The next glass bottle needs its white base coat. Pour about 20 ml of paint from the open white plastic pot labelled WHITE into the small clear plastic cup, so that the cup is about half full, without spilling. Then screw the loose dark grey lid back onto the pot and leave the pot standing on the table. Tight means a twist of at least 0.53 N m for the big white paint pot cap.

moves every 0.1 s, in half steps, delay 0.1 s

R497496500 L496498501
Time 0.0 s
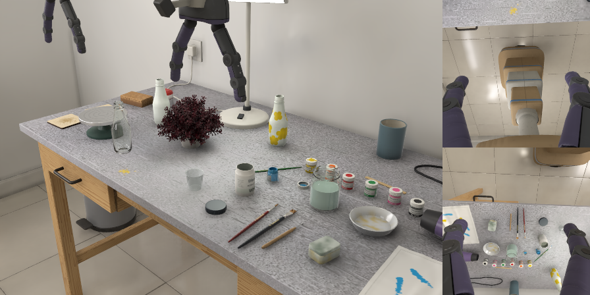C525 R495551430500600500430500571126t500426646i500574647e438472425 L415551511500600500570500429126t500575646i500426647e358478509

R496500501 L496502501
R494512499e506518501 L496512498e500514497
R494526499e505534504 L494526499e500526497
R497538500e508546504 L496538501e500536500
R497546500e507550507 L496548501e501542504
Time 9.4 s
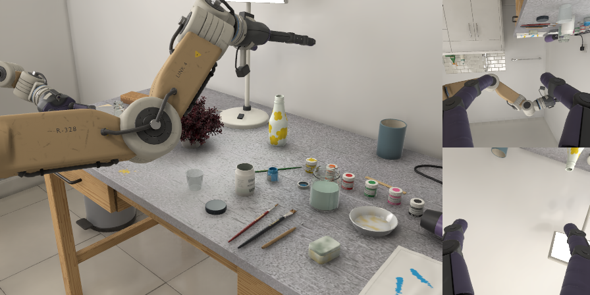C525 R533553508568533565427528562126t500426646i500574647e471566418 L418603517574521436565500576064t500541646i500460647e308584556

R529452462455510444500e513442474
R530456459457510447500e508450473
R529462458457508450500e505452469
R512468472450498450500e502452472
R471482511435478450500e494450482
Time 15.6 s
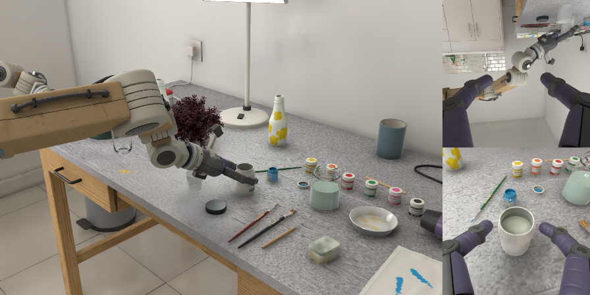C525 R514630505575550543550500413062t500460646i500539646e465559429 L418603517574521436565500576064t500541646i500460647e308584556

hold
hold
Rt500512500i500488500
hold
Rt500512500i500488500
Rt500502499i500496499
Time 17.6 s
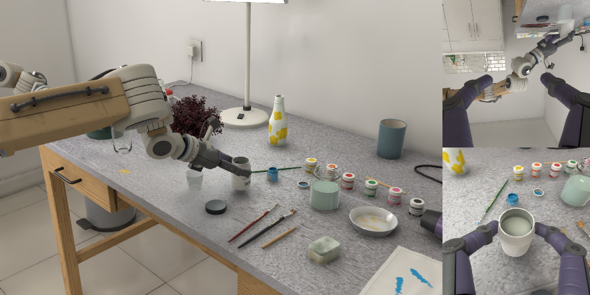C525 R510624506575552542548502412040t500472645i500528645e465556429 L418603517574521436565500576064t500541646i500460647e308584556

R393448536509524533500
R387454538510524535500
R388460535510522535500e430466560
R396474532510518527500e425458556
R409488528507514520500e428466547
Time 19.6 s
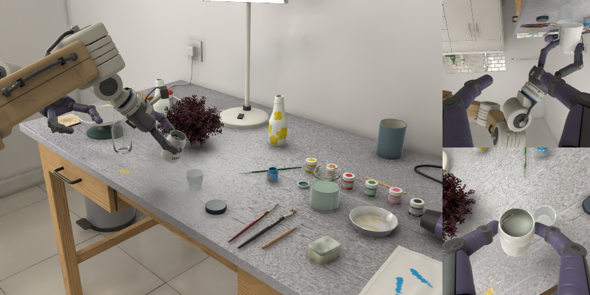C525 R473614517558574534519528406040t500472645i500528645e447544446 L417603517574521436565500576064t500541646i500460647e308584556

R521524481513498525500
R511526487514500530500
R504522492515500531500
R502514496516500533500
R504508495516500533500
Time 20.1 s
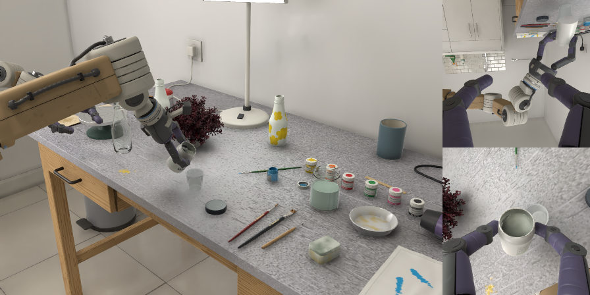C525 R478621513540581542511541410040t500472645i500528645e461547433 L417603517574521436565500576064t500541646i500460647e308584556

R504504495515500531500
R504502495515498531500
R504500495515500531500
R505500494516500530500
R505500494513500525500
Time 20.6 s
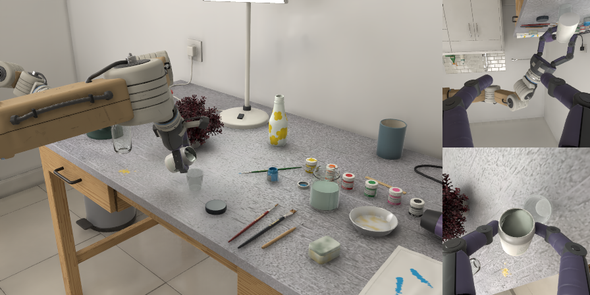C525 R479623513517583553497554416040t500472645i500528645e469552422 L418603517574521436565500576064t500541646i500460647e308584556

R504500495509500520500
R500498497506500513500
hold
hold
hold
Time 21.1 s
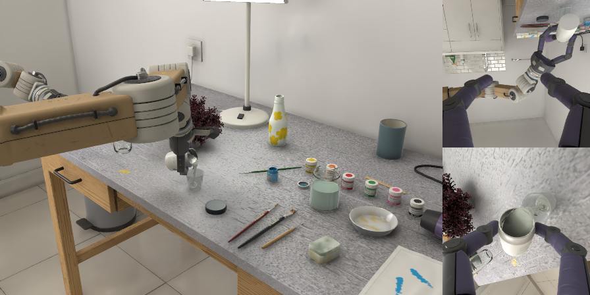C525 R479623513504580560488560421040t500472645i500528645e472556417 L418603517574521436565500576064t500541646i500460647e308584556

hold
hold
hold
hold
hold
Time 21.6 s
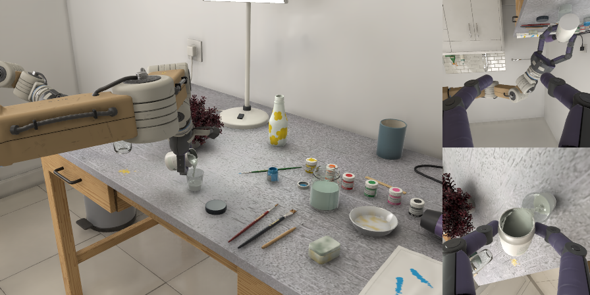C525 R479623513504580560488560421040t500472645i500528645e472556417 L418603517574521436565500576064t500541646i500460647e308584556

hold
hold
hold
hold
hold
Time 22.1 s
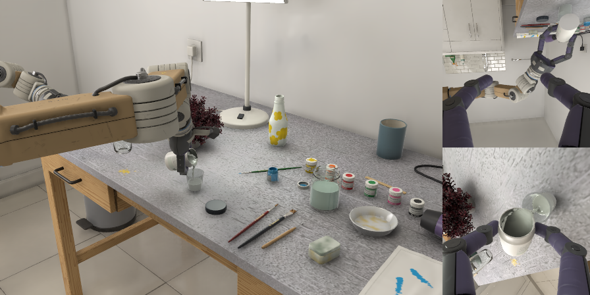C525 R479623513504580560488560421040t500472645i500528645e472556417 L418603517574521436565500576064t500541646i500460647e308584556

hold
hold
hold
hold
hold
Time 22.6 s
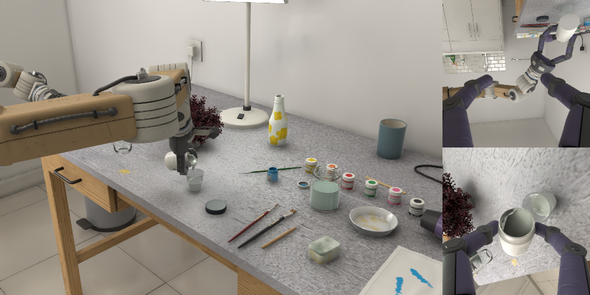C525 R479623513504580560488560421040t500472645i500528645e472556417 L418603517574521436565500576064t500541646i500460647e308584556

R496494498493500483500
R493492500485500469500
R490492503481500459500
R491490501480500458500
R493486500480500458500
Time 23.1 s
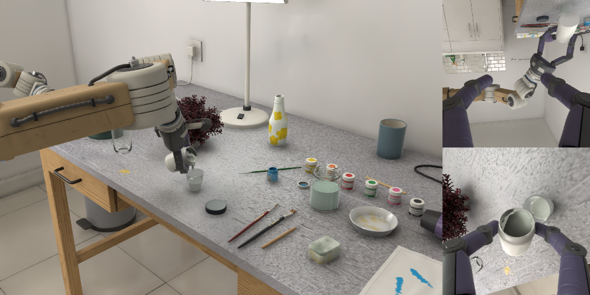C525 R479623513520583552499553416040t500472645i500528645e469552423 L418603517574521436565500576064t500541646i500460647e308584556

R494486499483500463500
R496490498489500478500
R499494498
R500496497499502498500
hold
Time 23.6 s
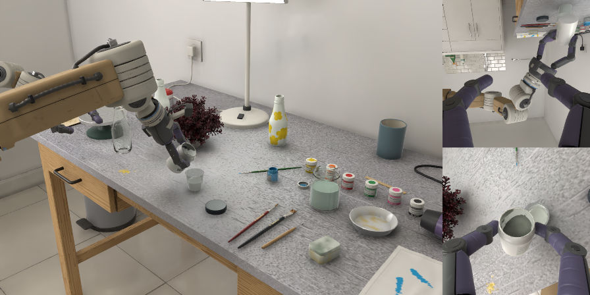C525 R478621513540581542512541410040t500472645i500528645e461548433 L417603517574521436565500576064t500541646i500460647e308584556

hold
hold
R499500496505500507500
R499504496508500514500
R502506496511500522500
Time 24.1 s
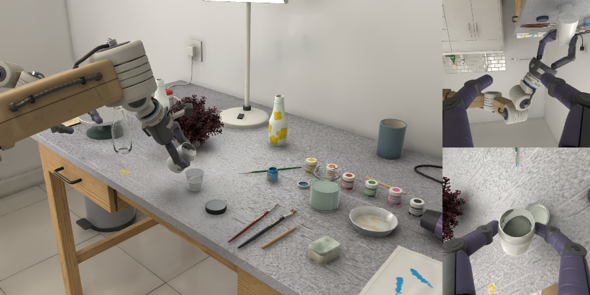C525 R478621513539581543511542410040t500472645i500528645e462548433 L417603517574521436565500576064t500541646i500460647e308584556

R502506496514500527500
R504504495514500530500
R504502495515498531500
R504500495516498530500e523520464
R505500494515500528500
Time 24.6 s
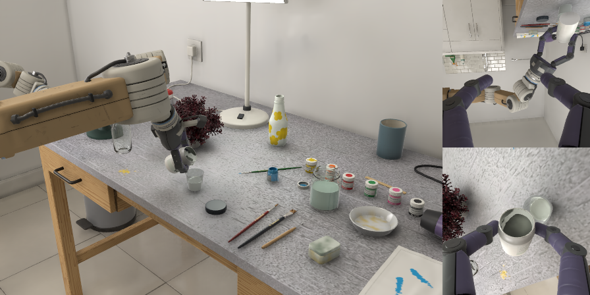C525 R478623513519583552499553415040t500472645i500528645e469552423 L418603517574521436565500576064t500541646i500460647e308584556

R505500494512500524500
R504500495508500519500
R500496497505500511500
hold
R498496497
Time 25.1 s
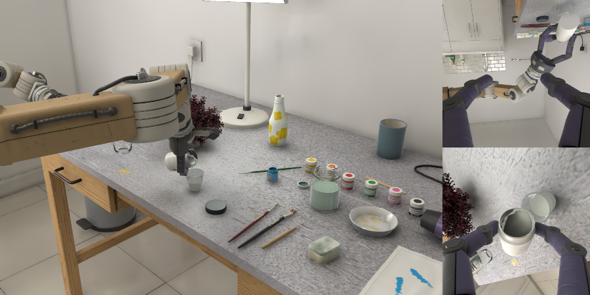C525 R479623513503580560488560421040t500472645i500528645e472556416 L418603517574521436565500576064t500541646i500460647e308584556

hold
hold
hold
R499496498500500497500
R496494501493500483500
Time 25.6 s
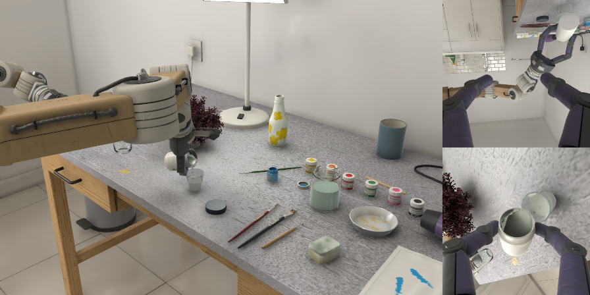C525 R479623513503580560488560421040t500472645i500528645e472556416 L418603517574521436565500576064t500541646i500460647e308584556

R491494501485500469500
R488492501479500461500
R491490501479500456500
R493488500479500456500
R494486499482500461500
